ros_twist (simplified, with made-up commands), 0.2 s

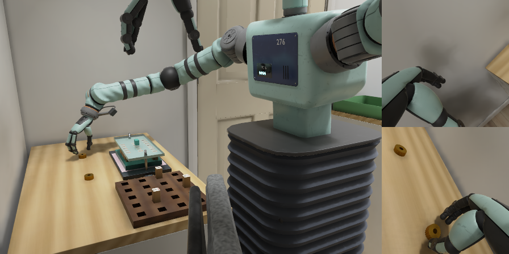R 591 -391 14, 0 0 -100, 88 47 0, 37, tips 13 15 105, 17 64 106, 3 64 105. L 499 266 355, 0 0 -100, -100 0 0, 81, tips 13 10 103, 18 -89 104, 3 -90 105. Base. Camera 638 671 350, -39 -89 -25, -92 40 -1

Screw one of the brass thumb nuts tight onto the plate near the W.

right_twist: {linear: {x: 0.000, y: 0.000, z: 0.000}, angular: {x: 0.00, y: 0.00, z: 0.00}}
right_gripper: {position: 0.037}
right_thumb: {thumb_x: 0.000, thumb_y: 0.000, thumb_z: 0.000}
right_index: {index_x: 0.000, index_y: 0.000, index_z: 0.000}
right_middle: {middle_x: 0.000, middle_y: 0.000, middle_z: 0.000}
left_twist: {linear: {x: 0.000, y: 0.000, z: 0.000}, angular: {x: 0.00, y: 0.00, z: 0.00}}
left_gripper: {position: 0.081}
left_thumb: {thumb_x: 0.000, thumb_y: 0.000, thumb_z: 0.000}
left_index: {index_x: 0.000, index_y: 0.000, index_z: 0.000}
left_middle: {middle_x: 0.000, middle_y: 0.000, middle_z: 0.000}
cmd_vel: {linear: {x: 0.000, y: 0.000}, angular: {z: 0.00}}
